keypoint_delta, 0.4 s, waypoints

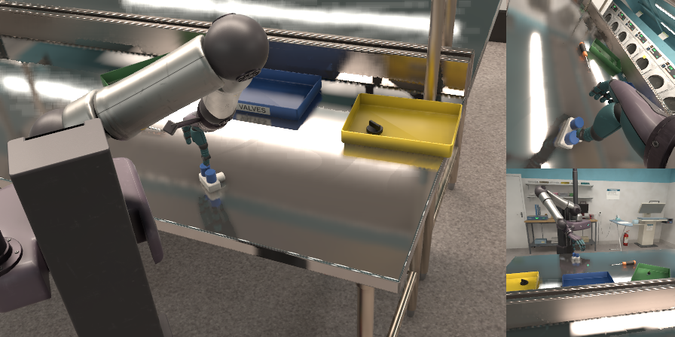R -214 835 1210, -7 99 12, -46 -14 88, 76, tips 15 1 124, 21 92 125, 4 92 125, -13 92 122, -28 92 108. Camera 1848, -6 60 80, 100 10 0

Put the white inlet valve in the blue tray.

R516505473502501495497500503t500499500i500501500m500500500r500500500l500500500
